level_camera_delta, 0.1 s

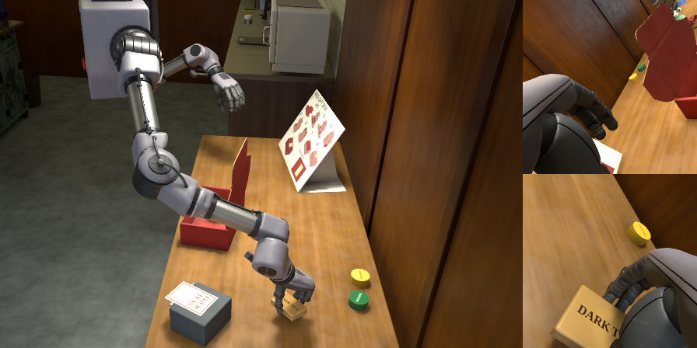R 121 924 975, -3 100 -6, 76 6 65, 50, tips 15 13 124, 23 78 126, 5 78 125, -12 43 55, -28 40 50. L -91 713 1782, 21 94 -27, -59 34 73, 52, tips 15 -13 124, 24 -81 125, 5 -80 126, -14 -81 121, -35 -81 109. Base. Camera 1763, 2 49 87, 100 -5 0

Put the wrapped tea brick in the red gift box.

R480494518493483506485t501515498i499492499m500492498r500500500l500499500 L500500500t500500500i500500500r500500500l500500500 B500500500
